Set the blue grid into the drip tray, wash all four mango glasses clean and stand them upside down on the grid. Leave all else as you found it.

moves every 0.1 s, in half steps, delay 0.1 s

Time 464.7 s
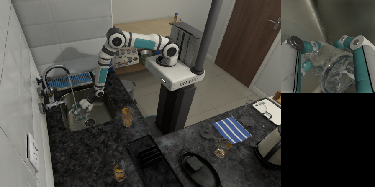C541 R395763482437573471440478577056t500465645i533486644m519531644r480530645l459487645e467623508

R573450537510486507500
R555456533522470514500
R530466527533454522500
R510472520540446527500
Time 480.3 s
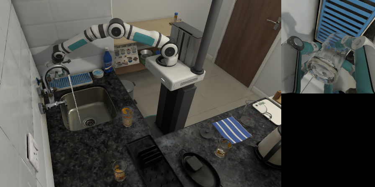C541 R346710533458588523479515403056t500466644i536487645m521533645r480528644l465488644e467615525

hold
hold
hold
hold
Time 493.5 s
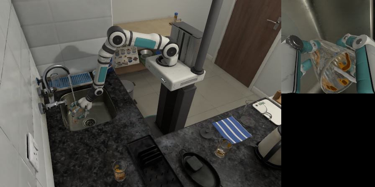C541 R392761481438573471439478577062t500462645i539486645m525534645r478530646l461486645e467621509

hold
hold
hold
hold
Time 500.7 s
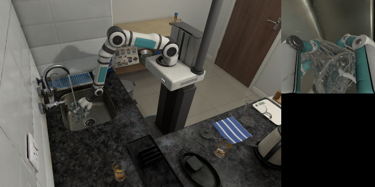C541 R392761481438573471439478577062t500462646i538486645m524534645r478531647l462486645e467621509

hold
hold
hold
hold
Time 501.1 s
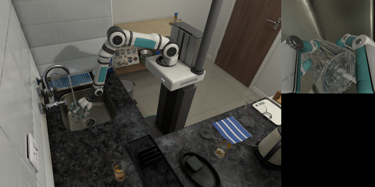C541 R392761481438573471439478577062t500462646i538486645m524534645r478531647l462486645e467621509

R525482514
R549468524
R569454534505494504500
R577448537512484507500
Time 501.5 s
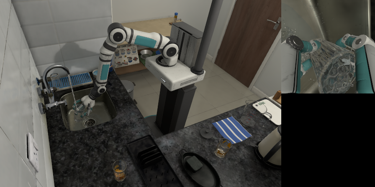C541 R399757485437573471439478576062t500462646i538486645m524534645r478530647l462486645e468616510

R560450533525466514500
R539456524536450519500
R524464518542442524500
R516468515544440525500
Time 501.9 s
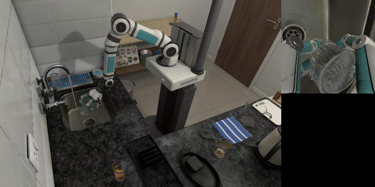C541 R410747491438572469425456549062t500462646i538486645m524534645r478530647l462486645e473604515

R512470514544442525500
R509470514542442527500
R509472512541442528500
R504472511541442528500
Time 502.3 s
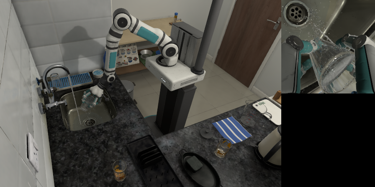C541 R413742493439571464426433495062t500462646i538486645m524534645r478530647l462485645e475599519

R504474511543442529500
R504476511542442531500
R504478511539444534500
R504480511538444536500
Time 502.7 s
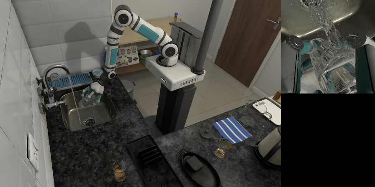C541 R413737495440569459455429446062t500462646i538486645m524534645r478530647l462485645e477596523

R504482511537444537500
R504484511536444539500
R504488511535446544500
R504492511533448547500
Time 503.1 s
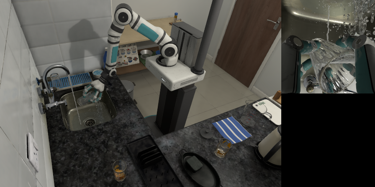C541 R414734497439563452505443418062t500462646i538486645m524534645r478530647l462486645e477595527

R506500509529450552500
R506504509527452555500
R506508512524454558500
R506510512523456560500
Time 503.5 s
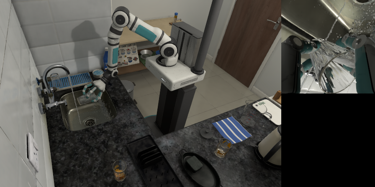C541 R414734499437551441553473420062t500462646i538486645m524534645r479530647l462486645e473601534

R506514512522462561500
R506514512521466563500
R507514510517474558500
R506510509511482546500
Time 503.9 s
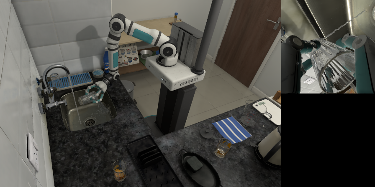C541 R415737501436532430576516437062t500462646i538486645m524534645r479531647l462486645e468614542

R505504504506490525500
R503500502
hold
hold
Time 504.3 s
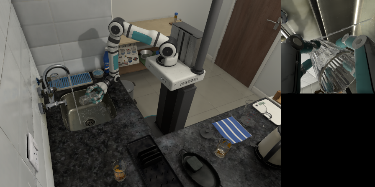C541 R416738502436524427577530443062t500462646i538486645m524534645r479531647l462486645e466621546

hold
hold
R503496500
R502496497
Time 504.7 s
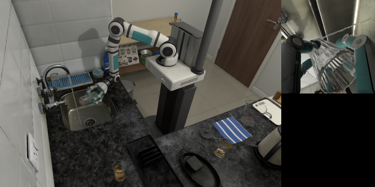C541 R416738502436525427577530443062t500462646i538486645m524534645r479531647l462486645e466621546

hold
hold
hold
R502498501499500502500
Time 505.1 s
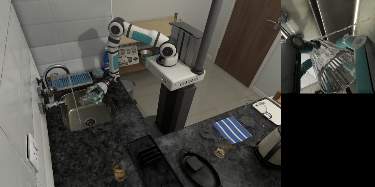C541 R416738501436525427577530443062t500462646i538486645m524534645r479531647l462486645e466621545

hold
hold
hold
hold
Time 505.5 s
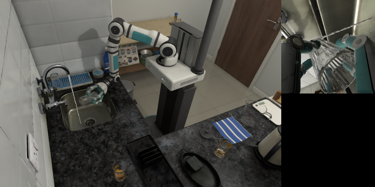C541 R416738501436524427577530443062t500462646i538486645m524534645r479531647l462486645e466622545

R522476517500500490500
R544454535503498480500
R565440553506496475500
R583440567511494476500
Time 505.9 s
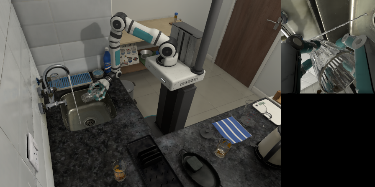C541 R422732506440532427580523444062t500462646i538486645m524534645r479531647l462486645e469614549

R595448573516492482500
R601464575521488488500
R602484571524486495500
R594504565524488501500
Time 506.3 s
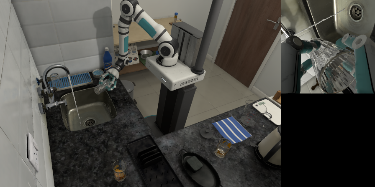C541 R442724522449548429585520452062t500462646i538486645m524534645r479531647l462486645e484594560

R567524545517492500500
R538538523510494500500t500528487i466513483m480471484r525464475l532513484
R517538508t500525490i469512487m482474488r523467479l528511487
R506530502t500522491i472511489m484477490r522469482l525510489
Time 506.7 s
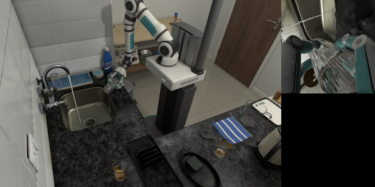C541 R455730531452556432588526460062t500462646i538485645m524534645r479531647l462486645e491593569

R503516500t500521492i474511490m485479491r520471483l523509490
Rt500520493i476510491m486480492r519472485l521509492
Rt500519493i477510491m487481492r519473485l520508492
R501498498t500518493i478509492m488482493r518474486l519508493
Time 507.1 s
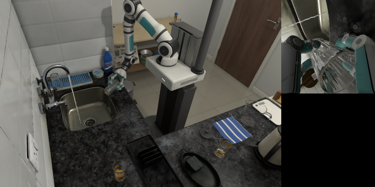C541 R455733531453556432588526460062t500462646i538485645m524534645r478531647l462486645e489596571

Rt500517494i480509493m489483494r517476488l517508494
Rm489484494l516507494
Rt500516495i481508494m490485495r516477489l516507495
Ri482508494l515507495
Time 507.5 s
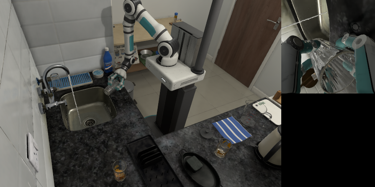C541 R455733531453556432588525460063t500462646i538485645m524535645r478531647l462486645e489596571

Rt500511497i487506497m493490497r511484494l511505497
R503500500t500503499i496502499m498497499r503495499l503501499
Rt500500499i499500500m500501500r500501500l499500500
R502498501t500499500i501500500
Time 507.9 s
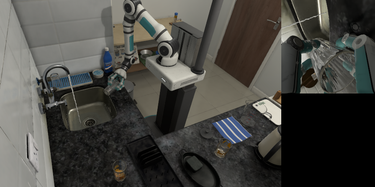C541 R455733531453556432588526460064t500461647i539485646m524535646r477531648l461485646e489596571

R502496501m501501500r500501500
R503494500t500499500i501500500l499500500
R503494500t500497500i503499500m503502500r498502500l497499500
R503494500t500492500i508498500m505506500r495506499l493498500
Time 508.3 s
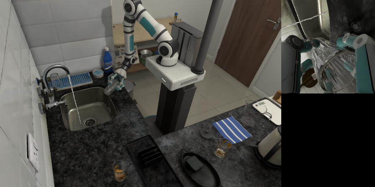C541 R455732531453556432588526460068t500459647i541485646m526537646r477533648l460485646e489596571

R501494498t500489499i513497500m508510500r492510498l489498500
R501494498t500488500i517497500m510513500r492511499l487497501
R501494498t500488500i514497500m512516500r492511499l487497501
R502494501t500489500i516497500m514518499r493509500l488497501
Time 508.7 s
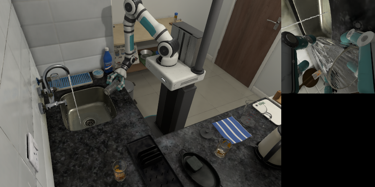C541 R455731531452556432588526460091t500447646i552482646m532545646r469543647l448483646e489595570

R502496501i516497500m514517499l493498500
R503498500t500496500i515497500m514515498l497499500
R503498500i513498499m514514498l500500499
R503498500i512498499l501501500
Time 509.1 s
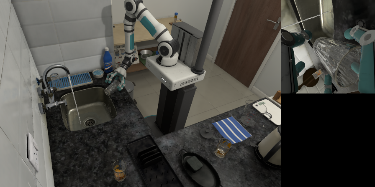C541 R455730531452556432588526460109t500438646i560479647m537553646r464550647l440480647e490593570

R505498506i511499499m513511498
R518496523
R531490543503500500500t500502500i502501500m504501500r501499500l502501500
R536482559507498500500i496502500m499495501
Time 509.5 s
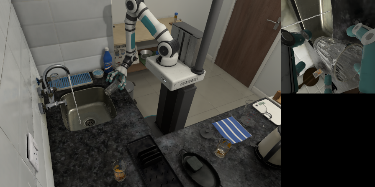C541 R457728534453556432588526460114t500438647i567478646m541559646r464550647l441481647e492592571

R527474560513492502500i492502500m495491501
R497460548529482502500i495501500m492490501l501500500
R460448530544478501500i495502500m497496500
R420446510555486503500i495502500m497497500
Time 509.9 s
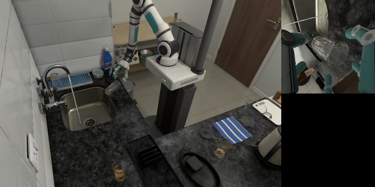C541 R459722546458566438591532472107t500440647i562480646m537551647r465549647l442482647e502584572

R396450495559500504500i493502500m497497500r504495499l506502500
R399464482556512505500t500510499i483505499m490487498r510486498l516505498
R412478474552518507500t500501500i499500500m499499500r499500500l499500500
R445488464550520497500t500499500l495498500
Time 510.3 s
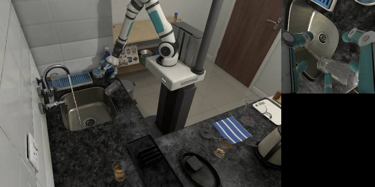C541 R438714545455585471589543487092t500444646i551483646m532544646r470542646l451484646e508570549

R482496454548520486500r494508501
R497492450550520483500
R492480457554522485500t500499500
R496480465546520482500
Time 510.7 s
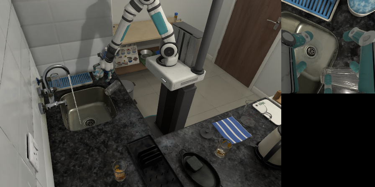C541 R433712537462592511591539490103t500441646i556482646m535548647r465548647l443482646e509567532

R513494470533516472500
R523506472522512467500
R526510472519512464500
R531522461520518453500
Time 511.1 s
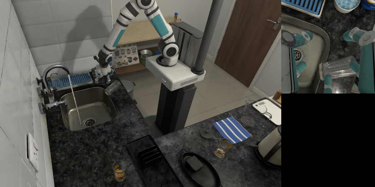C541 R436711530483592537596523487104t500440647i556482646m535548647r465548647l443481646e505570521

R541538448521526438500
R537540450519528442500
R526534465518524456500
R515520484511516476500
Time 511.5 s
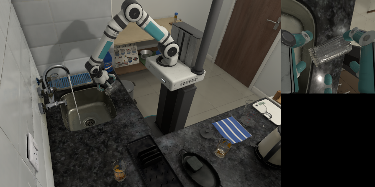C541 R445718520527583549595487470104t500440647i556482646m535548647r465549647l443481646e489584510

R508506496504506491500
hold
hold
hold
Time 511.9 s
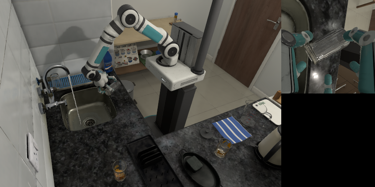C541 R447720519535578551592481465104t500440647i556482646m535548647r465549647l443481646e484590507

hold
R499500504
R498500506
R499500504
